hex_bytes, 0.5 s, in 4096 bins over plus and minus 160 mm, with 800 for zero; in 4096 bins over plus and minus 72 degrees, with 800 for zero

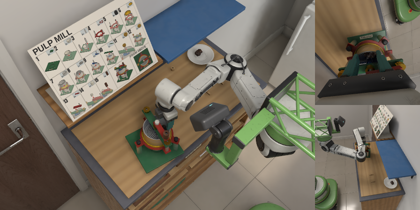R 39 1164 646, 0 100 0, 50 0 -87, 51. Base. Camera 1359, 0 85 53, 100 0 0

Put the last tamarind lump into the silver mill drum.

9CD69C72D7FE7E38475AA800800800
